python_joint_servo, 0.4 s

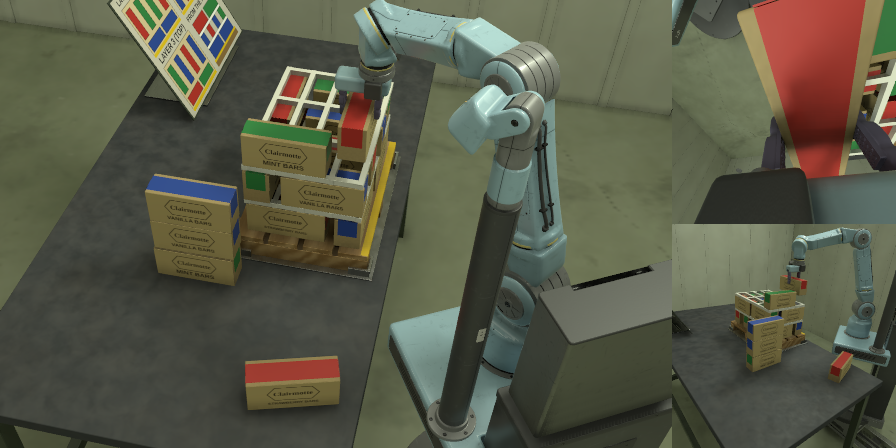R joints -24 11 -2 96 -25 87 -153, 462 162 1087, -1 -1 -100, 51 86 -1, 57. Torso joints 438. Base. Camera -735 663 2072, 66 -24 -71, -31 -95 3
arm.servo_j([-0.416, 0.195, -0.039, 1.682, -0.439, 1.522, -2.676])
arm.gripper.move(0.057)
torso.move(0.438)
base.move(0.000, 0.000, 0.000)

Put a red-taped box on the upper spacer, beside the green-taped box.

arm.servo_j([-0.473, 0.213, -0.104, 1.766, -0.370, 1.388, -2.638])
arm.gripper.move(0.047)
